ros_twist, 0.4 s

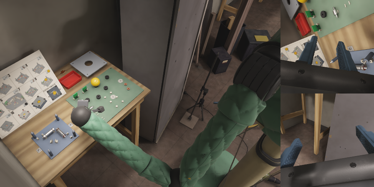R 243 -120 693, 80 58 -14, 59 -73 34, 110. L 642 618 1024, 61 -34 -71, -50 53 -68, 40. Base. Camera -17 894 1983, 44 -45 -78, -69 -72 3

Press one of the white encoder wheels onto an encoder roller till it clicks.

right_twist: {linear: {x: 0.000, y: 0.000, z: 0.000}, angular: {x: 0.00, y: 0.00, z: 0.00}}
right_gripper: {position: 0.110}
left_twist: {linear: {x: 0.043, y: -0.228, z: 0.010}, angular: {x: -0.84, y: 0.31, z: 0.68}}
left_gripper: {position: 0.040}
cmd_vel: {linear: {x: 0.000, y: 0.000}, angular: {z: 0.000}}
